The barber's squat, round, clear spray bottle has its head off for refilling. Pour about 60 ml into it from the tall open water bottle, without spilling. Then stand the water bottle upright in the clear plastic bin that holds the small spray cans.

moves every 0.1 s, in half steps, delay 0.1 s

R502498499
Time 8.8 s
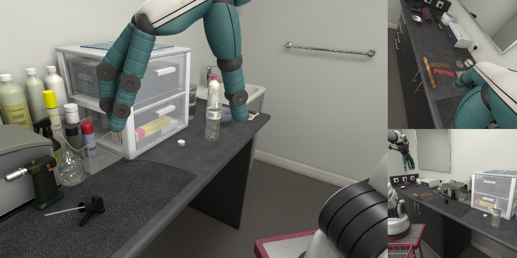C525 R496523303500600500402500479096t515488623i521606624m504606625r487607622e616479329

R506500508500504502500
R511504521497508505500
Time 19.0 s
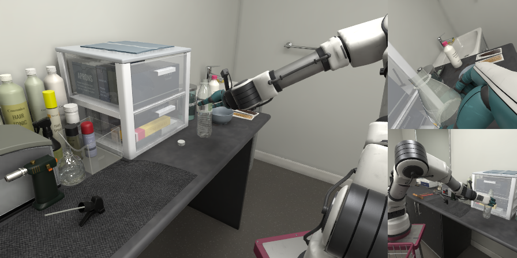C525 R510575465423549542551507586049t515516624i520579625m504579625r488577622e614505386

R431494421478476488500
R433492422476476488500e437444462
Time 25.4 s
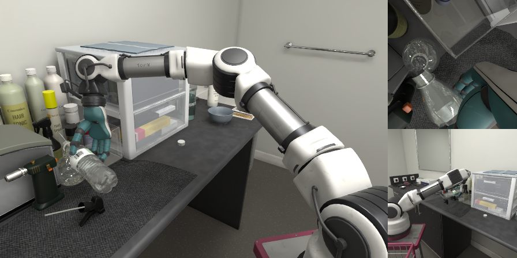C525 R427591390482552417531583546048t515516624i520578625m504580625r487576621e525534405

hold
R502494499499500498500
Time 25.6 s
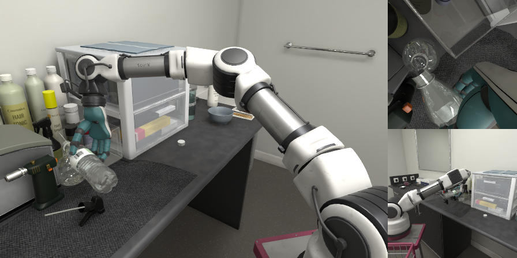C525 R427591390482552417531583546048t515516624i520578625m504580625r487576621e525534405

hold
hold
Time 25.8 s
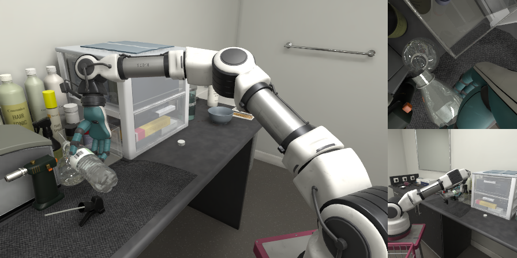C525 R427591390482552416532583545048t515516624i520578625m504579625r487576621e525534405

hold
hold
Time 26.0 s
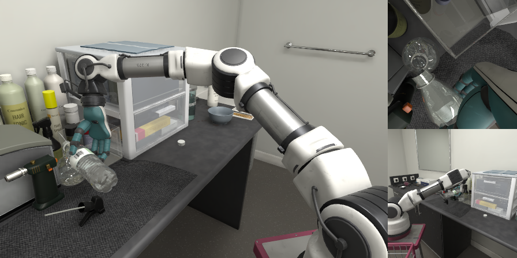C525 R427591390482552416532583545048t515516624i520578625m504579625r487576621e525534405

hold
hold
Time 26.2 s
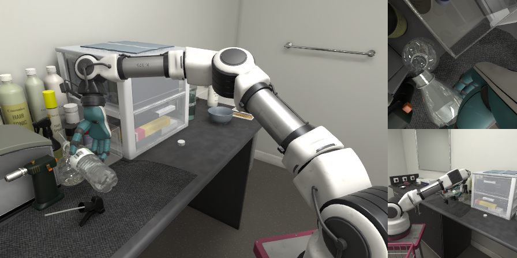C525 R427591390482552416532583545048t515516624i520578625m504579625r487576621e525534405

hold
hold
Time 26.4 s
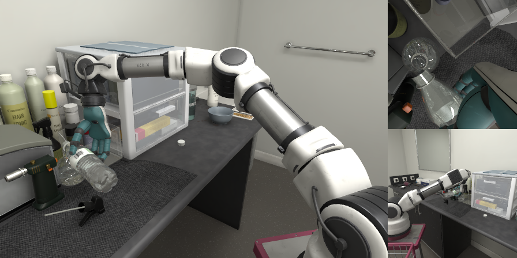C525 R427591390482552416532583545048t515516624i520578625m504579625r487576621e525534405

hold
hold
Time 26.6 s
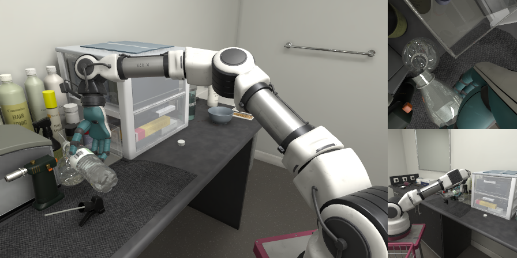C525 R427591390482552416532583545048t515516624i520578625m504579625r487576621e525534405

R502494499
hold
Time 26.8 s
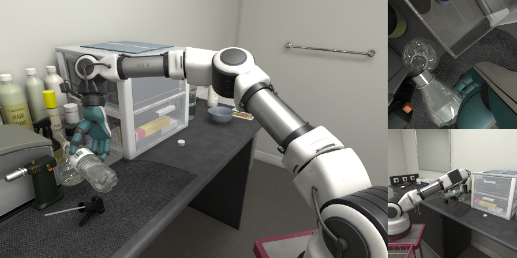C525 R427591390482552416532583545048t515516624i520578625m504579625r487576621e525534405

R502494499498500500500
hold
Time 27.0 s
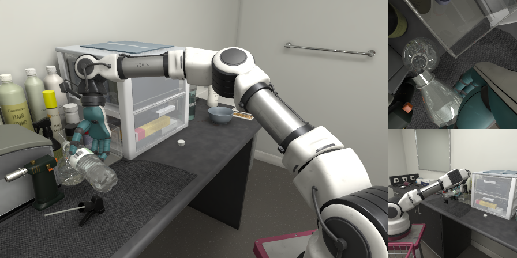C525 R427590390482552416532583545048t515516624i520578625m504579625r487576621e525534405

hold
hold
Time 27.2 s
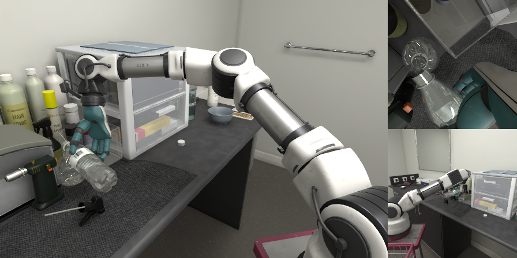C525 R427590390482552416532584545048t515516624i520578625m504579625r487576621e525535405

hold
hold
